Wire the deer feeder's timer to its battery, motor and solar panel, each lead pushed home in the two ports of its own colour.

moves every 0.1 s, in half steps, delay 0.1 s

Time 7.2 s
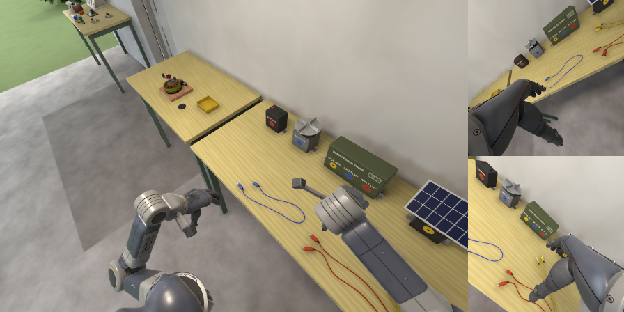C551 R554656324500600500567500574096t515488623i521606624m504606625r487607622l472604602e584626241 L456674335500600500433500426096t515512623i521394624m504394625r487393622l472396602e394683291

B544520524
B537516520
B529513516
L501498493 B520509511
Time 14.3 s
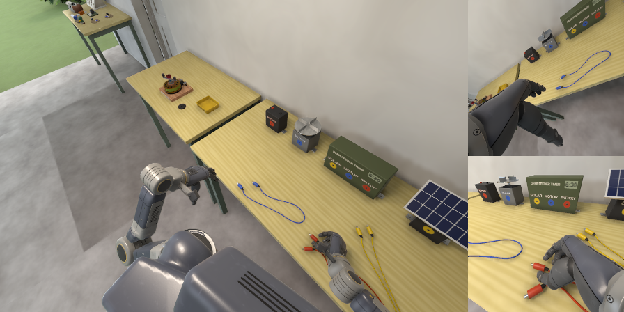C551 R554726325459579545574500567014t515526624i516567625m506543575r490540566l479539559e604691221 L453674356500600500440500420096t515512623i521394624m504394625r487393622l472396602e395683310

R497518502
hold
Rt498499500i499501500
hold
Rt498504500i499498500
R498506501i500497500
R498504501
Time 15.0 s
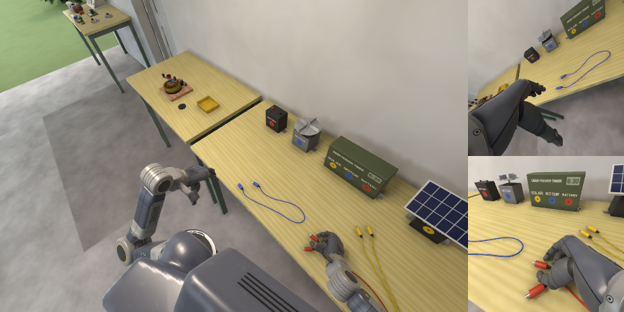C551 R553728325459579546574500567014t516526624i515567625m506543575r490540566l479539559e603693222 L453674356500600500440500420096t515512623i521394624m504394625r487393622l472396602e395683310

Rt499505500i500496500
hold
Rt499504500i500496500
Rt498505500i500496500
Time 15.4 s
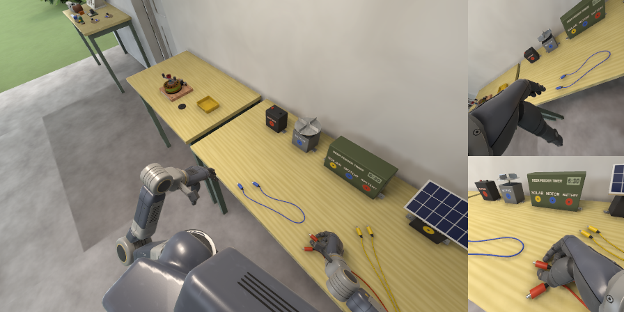C551 R553728325458579545574500567008t517531625i515564625m506543575r490540566l479539559e603693223 L453674356500600500440500420096t515512623i521394624m504394625r487393622l472396602e395683310

Rt498505500i500496500
Rt498505500i500495500
Rt499504498i501497499
Rt500511496i502490497m500500498r500500498l500500499
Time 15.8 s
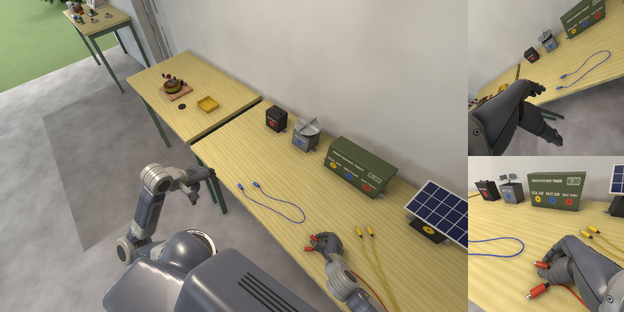C551 R553728325458579546574500567004t516533625i515561626m506543575r490540566l479539559e603693223 L453674356500600500440500420096t515512623i521394624m504394625r487393622l472396602e395683310

R500502500t500517494i503484494m500500497r500500497l500500497
R504482499500506500500t500519493i502483493m500500497l501500497
R508462501500512500500t500516494i502485494m500500497r500500497
R511456502500528500500t501510497i501491497m500500497r500500497l501501498e488514531
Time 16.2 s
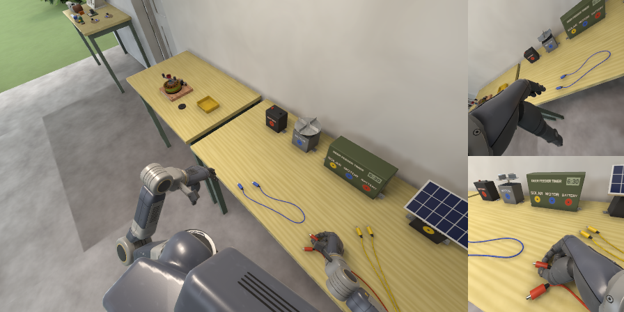C551 R553727326459579546575500566001t516535624i516559625m506543572r490540564l479539557e603693223 L453674356500600500440500420096t515512623i521394624m504394625r487393622l472396602e395683310

R514462502500546500500t501508498i501493498m500500497l500500498e470532550
R518470504500554500500t501509497i501492497m500500497r500500497l500500498e458540564
R522474506502558499500t502512497i502490497m500500497l500500498e456536571
R526482508502558499500t502514496i502488496m500500497r500501497l500501498e455526576
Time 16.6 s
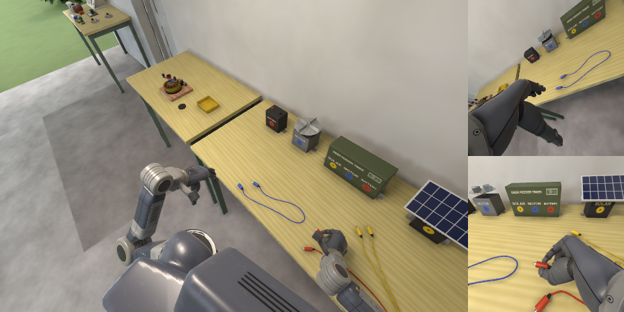C551 R557718327474579556591501541002t515535624i516560625m506544569r490540561l479539555e597699233 L453674356500600500440500420096t515512623i521394624m504394625r487393622l472396602e395683310

R527486510500558500500t502515495i502486495m500500497l500501498e458514577
R530490510500558500500t502516494i503484494m500500497r500501498e458506574
R528494511500556500500t502518493i503482493r500501498l500501499e462502566
R522498509500542500500t502516494i503484494m500501498l500501499e460508547
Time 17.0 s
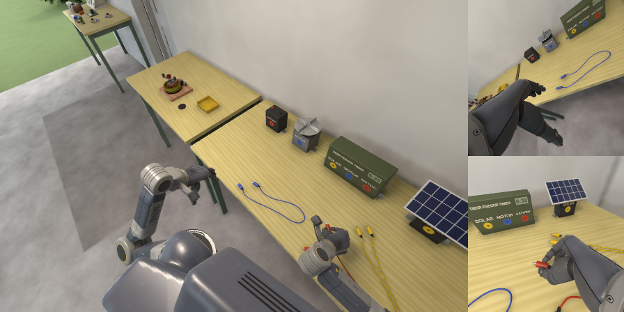C551 R564714329501579562600500498001t516536624i516560625m507544565r490541558l478540552e588702249 L453674356500600500440500420096t515512623i521394624m504394625r487393622l472396602e395683310

R513496510503528500500t501510497i501489497r500501499e428544514
R514500505502524499500t501507498i501492498m500501499r500501499l500501499e402562496
R514504499499524498500t501508497i501491497e409548498
R516502501499526498500t502510497i502488496r499501499e420530507
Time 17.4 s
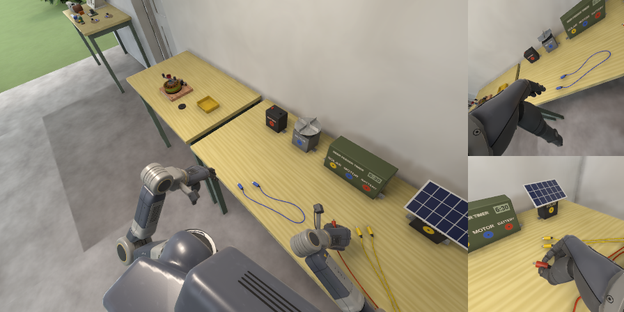C551 R569713332517579559596501472002t516535624i516560626m507545563r490542556l478541551e573710254 L453674356500600500440500420096t515512623i521394624m504394625r487393622l472396602e395683310

R519500506502530499500t502513496i502487495e418520517
R522500509502534499500t502511497i501490497e417510522
R522500509502538499500i501491497e420498530
R526498511502544499500t501510497i501492497e418486541
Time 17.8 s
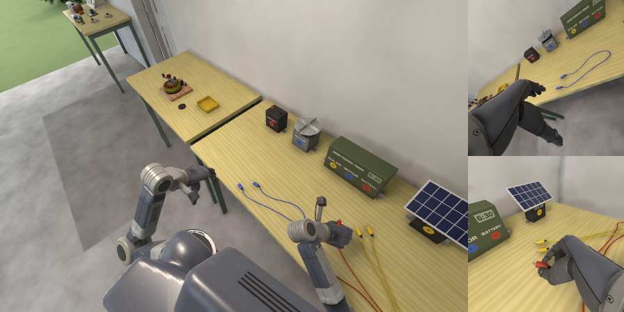C551 R573713333530579554587500451002t516535624i516559625m507545563r489543556l478542551e555715257 L453674356500600500440500420096t515512623i521394624m504394625r487393622l472396602e395683310

R528498511500548500500e421476552
R524500509500544500500e439470548
R518500507500534500500t502508498i501492498e457470540
R511500502501520502500e478480524
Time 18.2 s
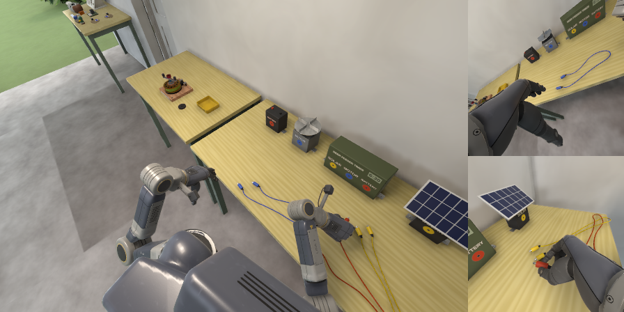C551 R579713335546579540566500425002t516535624i516560625m507545563r489543556l478542551e539710267 L453674356500600500440500420096t515512623i521394624m504394625r487393622l472396602e395683310

hold
R502502499502500499500
hold
hold
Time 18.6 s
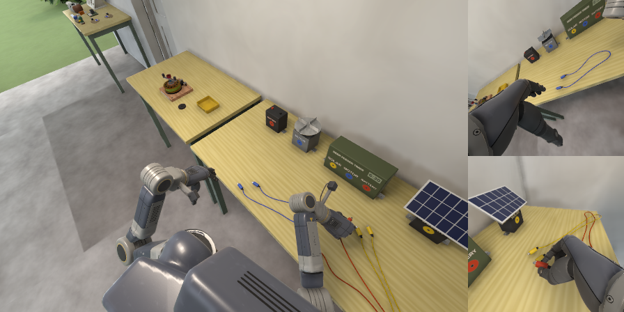C551 R581713335549579537559500420003t517535625i516560625m507545563r489543556l478542551e536708270 L453674356500600500440500420096t515512623i521394624m504394625r487393622l472396602e395683310

R500500497 B501502500
B502506500
B504512500
B506519500
